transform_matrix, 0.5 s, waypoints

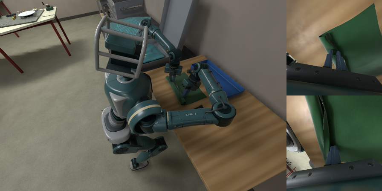R 367 -64 20, -35 -1 -94, 94 -4 -35, 0. L 358 87 35, -1 1 -100, 73 -68 -1, 12. Base. Camera -44 -518 710, 18 62 -76, 93 -36 -7
right matrix: 0.031 0.936 -0.351 0.367 0.999 -0.037 -0.010 -0.064 -0.022 -0.350 -0.936 0.020; gripper: 0.000
left matrix: 0.681 0.732 -0.007 0.358 0.732 -0.681 0.006 0.087 0.000 -0.010 -1.000 0.035; gripper: 0.012
base: 0.000 0.000 0.000

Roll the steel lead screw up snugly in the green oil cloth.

right matrix: 0.173 0.944 -0.280 0.372 0.984 -0.177 0.011 -0.064 -0.039 -0.278 -0.960 0.029; gripper: 0.012
left matrix: 0.675 0.737 -0.008 0.357 0.737 -0.675 0.007 0.088 0.000 -0.011 -1.000 0.032
